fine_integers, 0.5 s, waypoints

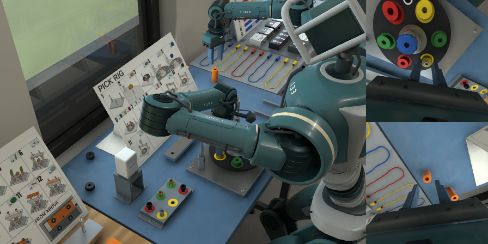R 583 -359 909, 0 0 -100, 26 97 0, 40. L 318 55 868, 0 1 -100, -26 97 1, 26. Base. Camera -139 934 1780, 44 -64 -63, -83 -56 -1
58275,-35867,90891,4042,31129,-70,4043,31846,5496,86840,4148,-31101,-88,2568,0,0,0

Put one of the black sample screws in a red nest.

58345,-35816,90835,4040,31124,-68,4043,30428,12978,89840,4180,-31167,-183,3269,-50,-23,0
